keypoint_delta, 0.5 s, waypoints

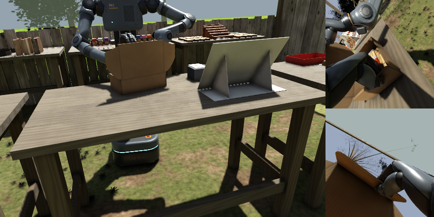R -160 138 1230, 49 8 -87, 4 -100 -6, 0, tips 17 39 123, 24 53 125, 6 54 124, -13 53 121. L -68 324 1389, 10 98 -18, 87 0 49, 4, tips 17 -36 123, 24 -56 125, 6 -57 125, -13 -57 121. Base. Camera 1249, -2 39 92, 100 4 0

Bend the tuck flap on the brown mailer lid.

R502522496501484499499484501t502518492i499489495m500494498r500496499 L501500500495500497503500502t502482493i499512495m500507497r500502499 B500500500
